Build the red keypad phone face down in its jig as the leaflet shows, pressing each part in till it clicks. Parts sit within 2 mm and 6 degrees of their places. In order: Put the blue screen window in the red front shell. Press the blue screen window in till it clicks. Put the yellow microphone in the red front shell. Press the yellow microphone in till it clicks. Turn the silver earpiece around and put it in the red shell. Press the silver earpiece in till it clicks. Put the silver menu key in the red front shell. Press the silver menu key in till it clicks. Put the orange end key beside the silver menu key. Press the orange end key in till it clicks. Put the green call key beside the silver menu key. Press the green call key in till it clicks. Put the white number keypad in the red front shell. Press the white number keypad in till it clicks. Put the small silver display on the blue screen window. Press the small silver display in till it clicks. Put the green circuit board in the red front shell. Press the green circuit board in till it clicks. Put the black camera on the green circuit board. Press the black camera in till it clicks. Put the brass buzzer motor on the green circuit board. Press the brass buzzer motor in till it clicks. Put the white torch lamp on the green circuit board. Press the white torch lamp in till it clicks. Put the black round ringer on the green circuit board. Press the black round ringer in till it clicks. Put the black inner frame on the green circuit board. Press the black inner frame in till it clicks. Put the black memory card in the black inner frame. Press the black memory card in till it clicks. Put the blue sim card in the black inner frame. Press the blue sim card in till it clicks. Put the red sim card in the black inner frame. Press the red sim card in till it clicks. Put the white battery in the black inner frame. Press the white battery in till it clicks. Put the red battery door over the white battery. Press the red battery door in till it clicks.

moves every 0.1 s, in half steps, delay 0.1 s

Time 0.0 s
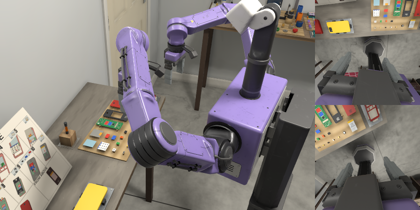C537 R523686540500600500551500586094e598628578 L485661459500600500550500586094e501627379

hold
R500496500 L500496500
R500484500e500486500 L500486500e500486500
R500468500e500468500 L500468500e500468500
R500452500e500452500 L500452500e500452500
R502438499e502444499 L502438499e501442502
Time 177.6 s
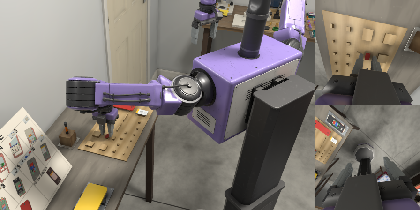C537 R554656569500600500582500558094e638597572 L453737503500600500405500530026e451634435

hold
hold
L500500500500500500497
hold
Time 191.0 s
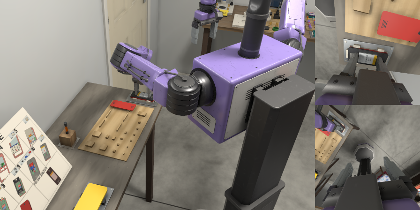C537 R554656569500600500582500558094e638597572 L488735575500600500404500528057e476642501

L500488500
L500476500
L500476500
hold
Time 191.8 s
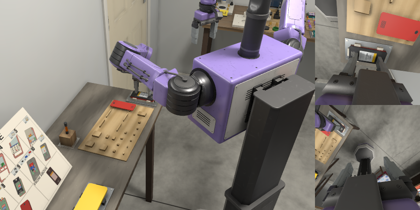C537 R554656569500600500582500558094e638597572 L488732575500600500404500528055e475640501

L500504500500500500460
L500508500500500500476
L500512500
L500516500
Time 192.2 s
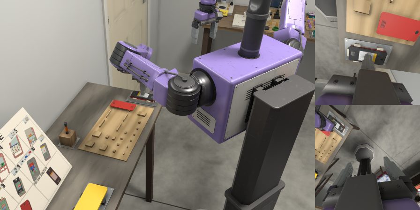C537 R554656569500600500582500558094e638597572 L488733575500600500404500528000e475641501

L500522500
L500524500
L500526500
L500530500
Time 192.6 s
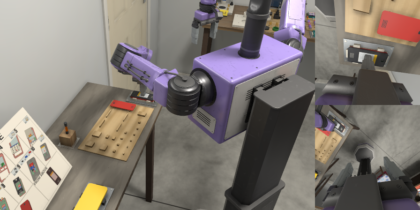C537 R554656568500600500582500558094e638597572 L488735575500600500404500528000e476642502

hold
hold
hold
L500512500
L500496500
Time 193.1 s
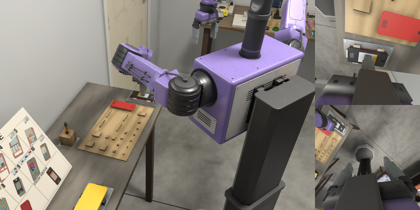C537 R554656568500600500582500558094e638597572 L488735575500600500404500528000e476643502

L500482500
L499468498
L489442488
L479428478500504500540
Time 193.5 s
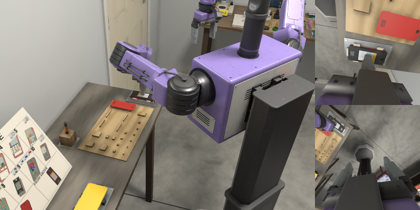C537 R554656569500600500582500558094e638597572 L488731575500600500404500528000e475639500

L474434475500516500540
L475456479500532500540
L477478482500542500532
L479486485500546500500
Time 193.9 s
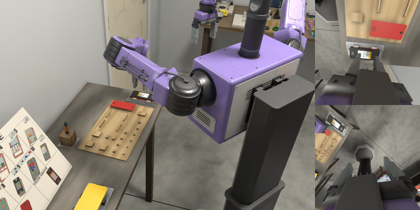C537 R554656569500600500582500558094e638597572 L484722571500600501409500542060e470633495

L481490484500546500500
L483490483500546500500
L481494484498544501500
L482496486498544501500
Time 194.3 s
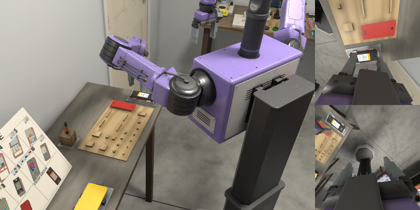C537 R554656569500600500582500558094e638597572 L480720569500600501424500565060e468631492

L481498487500544500500
L483498487500546500500
L483500487500546500500
L483502487500546500500
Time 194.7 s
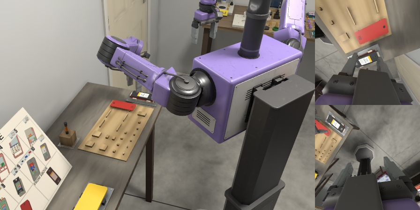C537 R554656569500600500582500558094e638597572 L477720567500600500444500583060e466631490

L482504486500546500500
L483504487500546500500
L483506487500544500500
L483506487500544500500
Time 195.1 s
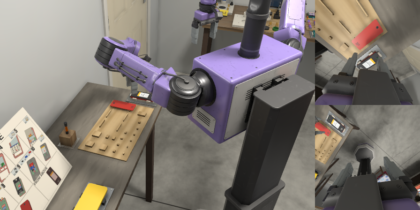C537 R554656569500600500582500558094e638597572 L474720564500600501468499595060e465631488

L483508487500544500500
L483508487500546500500
L483510487500546500500
L482512486500546500500
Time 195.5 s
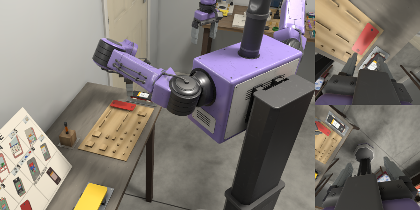C537 R554656569500600500582500558094e638597572 L472722562500600501494499600060e463631486

L482514486498546501500
L479518485498544501500
L475526483500540500500
L474536482500532500500
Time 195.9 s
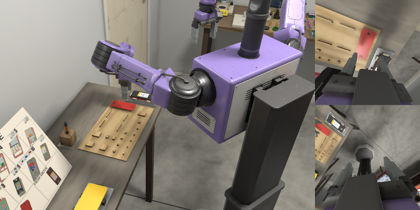C537 R554656569500600500582500558094e638597572 L469724560500600500518500598060e462632485

L475546483500520500500
L482552486
L488540491
hold
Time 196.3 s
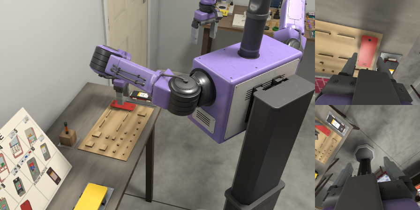C537 R554656569500600500582500558094e638597572 L465733557500600500529500596060e461637484

hold
hold
L502508499
L502518499500502500500
L503526500
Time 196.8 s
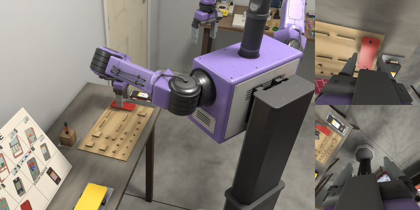C537 R554656569500600500582500558094e638597572 L465734557500600500529500596060e461637484

L503528500
L501520502
hold
hold
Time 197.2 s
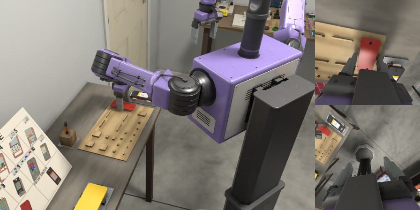C537 R554656569500600500582500558094e638597572 L465738557500600500530500595060e462640485

L500500500500500500497
hold
L499500498500500500497
hold
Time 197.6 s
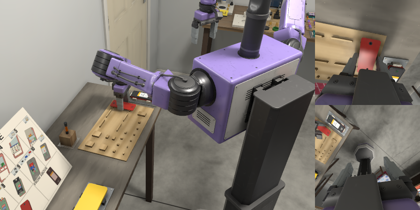C537 R554656569500600500582500558094e638597572 L465738557500600500530500595054e462640485

L500498500500500500497
L500498500
L500500500500500500497
L500500500
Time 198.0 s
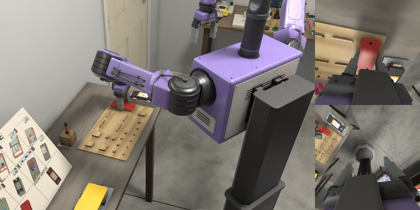C537 R554656569500600500582500558094e638597572 L465738557500600500530500595050e462640485

L502500499500500500497
hold
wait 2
L500486500
L503468500
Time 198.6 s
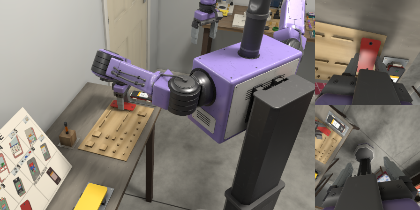C537 R554656569500600500582500558094e638597572 L465738557500600500530500595050e462640485

L515448507
L533438515
L560440528
L578448542500498500500
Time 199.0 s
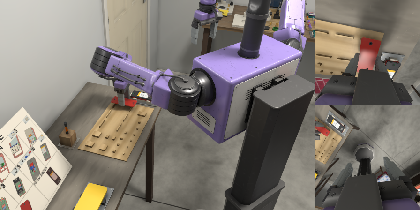C537 R554656569500600500582500558094e638597572 L468730558500600500530500595050e462634485

L586468553
L581486562
L569506563500498500500
L557520560
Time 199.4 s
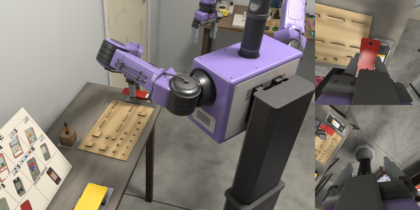C537 R554656569500600500582500558094e638597572 L482725567500600500529500596050e469634494

L539532546
L524538529
L511530515
hold
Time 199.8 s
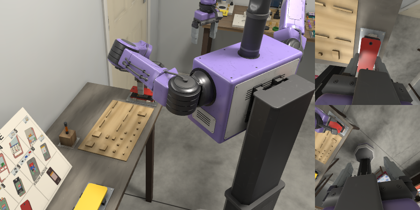C537 R554656569500600500582500558094e638597572 L488729575500600500528501596050e474638500

hold
L499500498
hold
L499502498
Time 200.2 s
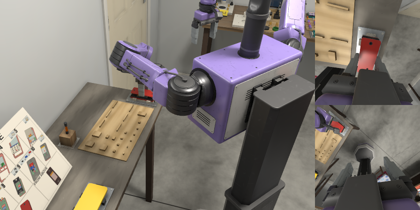C537 R554656569500600500582500558094e638597572 L489731575500600500528500596050e475640501

L500508500
L500518500
L500522500
L499520498
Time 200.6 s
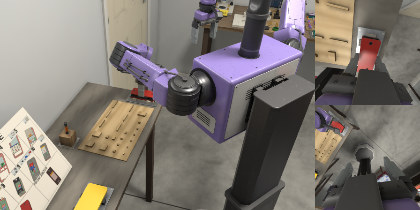C537 R554656569500600500582500558094e638597572 L488733575500600500528500596050e475641501

L499512498
L500506500500498500504
hold
hold
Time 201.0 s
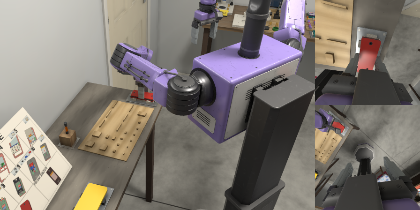C537 R554656569500600500582500558094e638597572 L488735575500600500528500596054e476642501

hold
L500496500
L500486500
L499476498
L500478500
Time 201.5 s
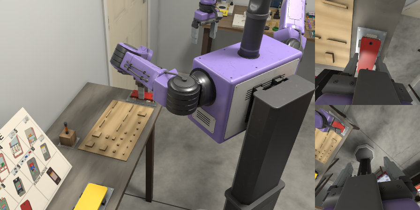C537 R554656569500600500582500558094e638597572 L489735575500600500527500596054e476642501

hold
L502496499
hold
hold
L500500500500500500460
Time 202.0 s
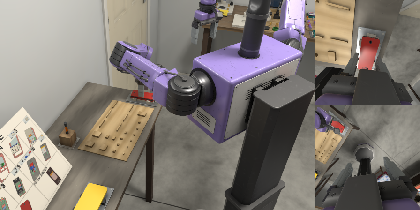C537 R554656569500600500582500558094e638597572 L488732575500600500527500596054e475640501

L497502500500500500460
L498506501500500500460
L500510500500500500486
L500512500
